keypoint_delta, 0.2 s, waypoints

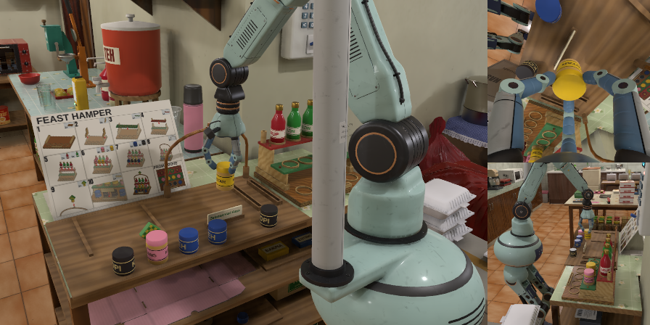R -34 459 1040, -2 100 -1, -54 0 84, 45, tips 0 -30 147, 27 15 146, -26 15 147. Base. Camera 634, 1 40 92, 100 -3 0

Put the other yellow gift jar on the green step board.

R538499538494500514510500489t500509497i489493496m511493496 B500500500
